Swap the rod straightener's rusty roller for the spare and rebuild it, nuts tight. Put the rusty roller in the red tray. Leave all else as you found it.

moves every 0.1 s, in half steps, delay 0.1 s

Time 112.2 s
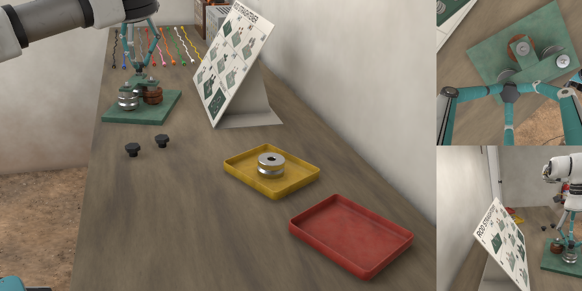C527 R442586552500600500413500451025t500482698i516510698m483509699e455525464

R497496499500354500500m528486488
R497496499500354500500
R497496499500356500500i475483489
R497496499500356500500
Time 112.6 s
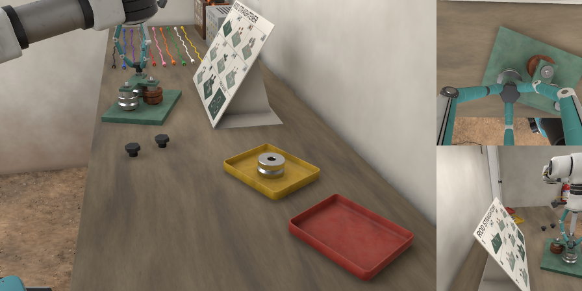C527 R441586552500600500479500402025t500482698i516510699m483509699e455526464

R499496498500356500500
R499496498500354500500t500520494i476483490m528487489
R499496498502354499500
R499496498502356499500
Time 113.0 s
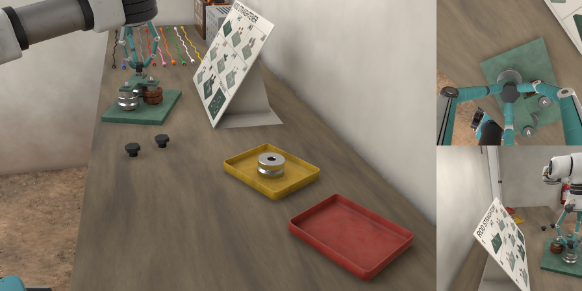C527 R441586552500600500558500419025t500482699i516510699m483509699e455527464

R500498500499356498500t500519493i477484490m526488489
R500498500499356498500t500518494i479486491m524489491
R498498501499354498500t500517494m522490491
R500496500500356500500
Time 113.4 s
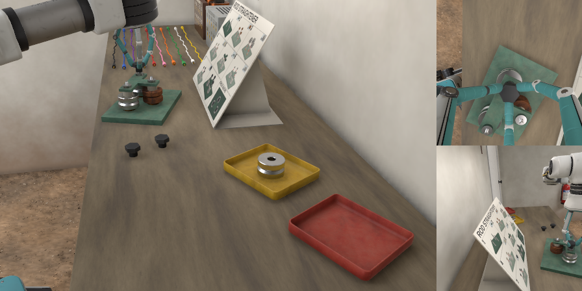C527 R441586551500600500599500489025t500482699i517509699m484509699e455527464

R498496501500356500500
R498496501500356500500t500519494i478486491m524489491
R498496501500358500500i476485490m525488490
R498498501500372500500t500520493i474485489m525486489
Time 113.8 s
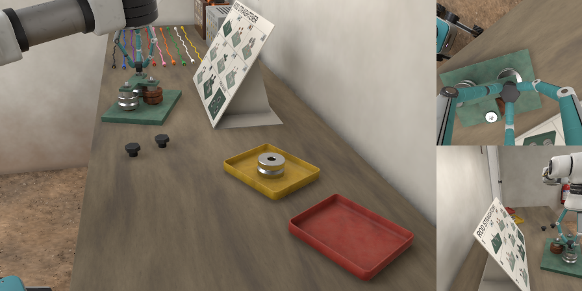C527 R441585551500600500568500573025t500482699i518509699m485510699e455528464

R496498502499394498500i474486490m524486490
R496496502499430498500t500519494i474487490m523486491
R496494500
R496492500500488500500
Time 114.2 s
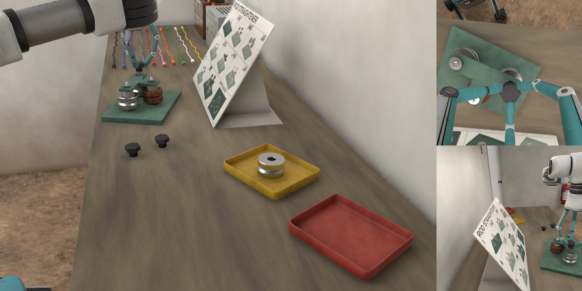C527 R442585551500600500517500599025t500482699i518509699m485510699e455528465

R496490500t500518494i475487490m522486490
hold
R498494501t500517495i476488491m521486491
hold
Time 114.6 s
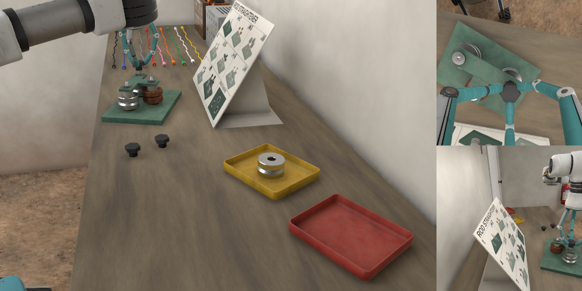C527 R441584551500600500514500599025t500482698i518509699m485510699e455528465

hold
Ri477488491
Rt500516495m520487491
R497494499i478489491m520487492
R497486499t500515495m519487492
R498480492500504500500
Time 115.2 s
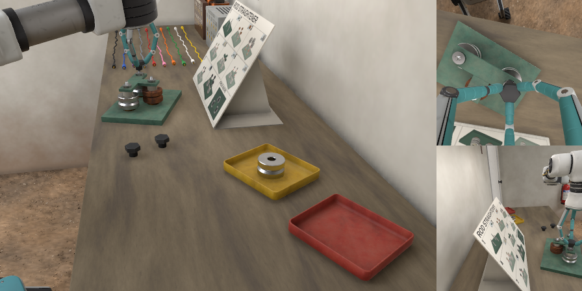C527 R442584552500600500515500599025t500482699i518510699m484510699e455528465

R501476477500508500500
R508480446500518500500t500517495i476487491m522487491
R517488410500530500500
R524502382500540500500
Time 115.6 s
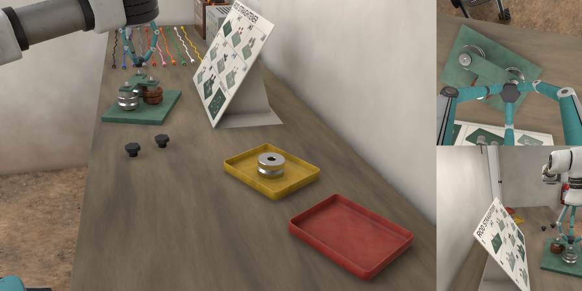C527 R442581547500600500521500598025t500482699i517510699m484509699e459526458

R528516366500544500500
R528530366500546500500e555524372
R525544370498546501500t500516495i478488491m521487491e546528375
R523558375498548501500e538536377
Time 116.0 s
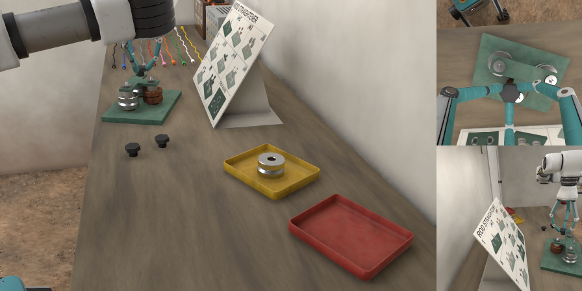C527 R447583528501600501541499591025t500482699i517510699m484509699e467529442

R523568380498548501500m520487492e530542379
R523574383498548501500e523544378
R523576384498546501500e514542375
R520574395498546501500e507538384
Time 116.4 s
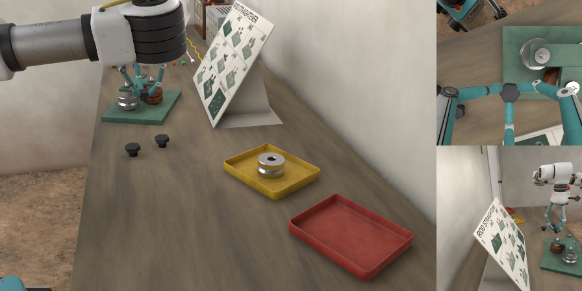C527 R451594507501600501565499576025t500482699i517510699m484509699e472535421

R514570418498542501500
R509556448500536500500
R503540476498522501500
R500520491500512500500
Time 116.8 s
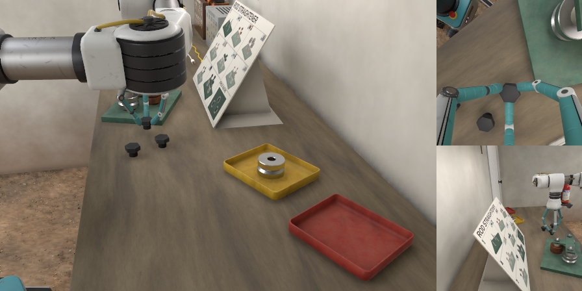C527 R455607491500600500583500556025t500482699i517510699m484509699e473541404

hold
hold
Ri477488491m521487491
hold
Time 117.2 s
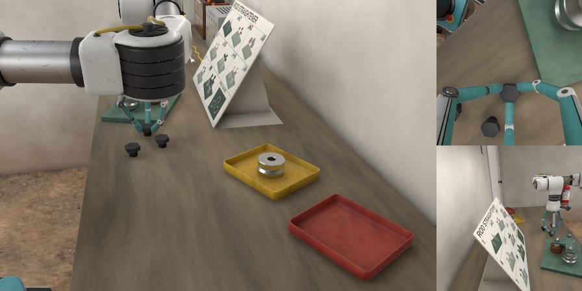C527 R455609490500600501585500553025t500482699i517510699m484509699e473542403

hold
Rt500508498i488494496m511493496
Rt500499500i500500501m500500501
Ri501500500m499500500
Rt500499500i501501500m499501500
Rt500498500i501501500m499501500
Rt500497500i502501500m498501500
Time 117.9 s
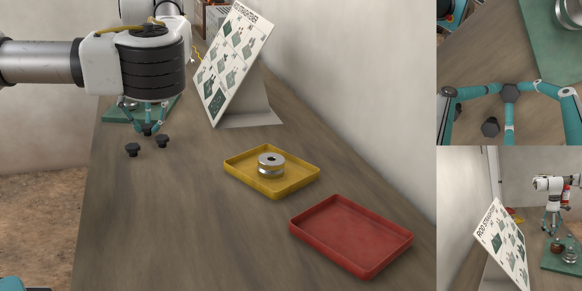C527 R455609490500600500585500553030t500480699i519511699m482511699e473542403

Rt500491500i508504500m492505500
Rt500491500i508504500m491505500
Ri505503500
hold
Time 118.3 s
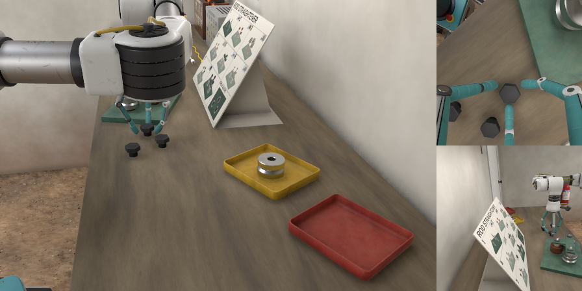C527 R455609490500600500585500553049t500470699i527515699m473515700e473542403

hold
Rt500499500
R496490502500504500500
R496478502500510500500
R497464504500518500500t500494500i505503500m495503500
R496454505500528500500t500493500i507504500m494503500
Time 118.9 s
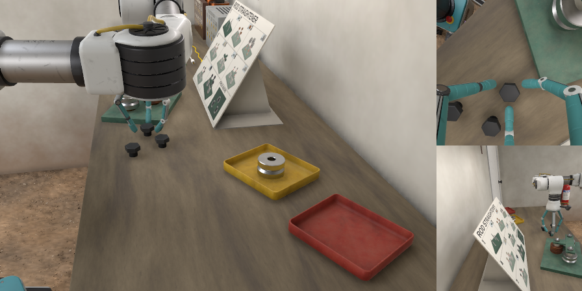C527 R455607490500600500587500549052t500467699i528516699m472516700e473541404

R492442520500536500500m495503500
R483428545500540500500i503502500
R476418575499540498500
R467414598499540498500
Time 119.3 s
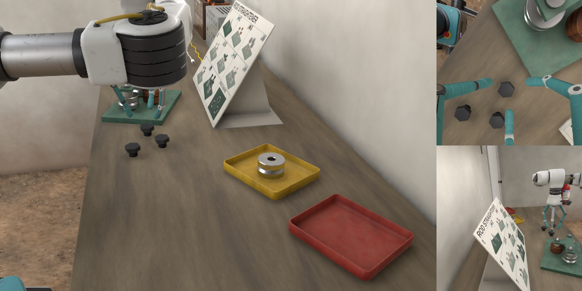C527 R453596496500600500596500529064t500462699i533519699m467519699e473536411

R463424616500540500500
R460440627500540500500e477458625
R459460634500540500500
R457478639502540499500
